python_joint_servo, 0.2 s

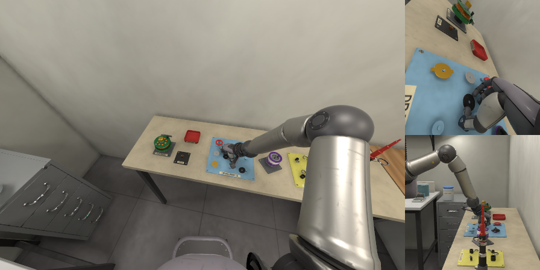R joints 121 20 11 103 -51 11 0, 517 -117 4, 1 0 -100, 81 59 1, 15, tips 14 20 90, 14 58 91, 5 37 59, -9 34 53. Torso joints 730. Base. Camera 129 0 621, 66 1 -75, 2 -100 0
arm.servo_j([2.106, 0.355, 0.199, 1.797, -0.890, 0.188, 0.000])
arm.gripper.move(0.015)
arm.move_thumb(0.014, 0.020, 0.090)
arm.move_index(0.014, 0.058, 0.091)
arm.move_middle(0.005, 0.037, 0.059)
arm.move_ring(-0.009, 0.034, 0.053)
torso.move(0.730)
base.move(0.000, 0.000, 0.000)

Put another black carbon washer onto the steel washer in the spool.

arm.servo_j([2.108, 0.357, 0.202, 1.797, -0.891, 0.184, 0.001])
arm.gripper.move(0.001)
arm.move_thumb(0.015, 0.026, 0.088)
arm.move_index(0.015, 0.051, 0.089)
arm.move_middle(0.005, 0.037, 0.057)
arm.move_ring(-0.009, 0.034, 0.051)
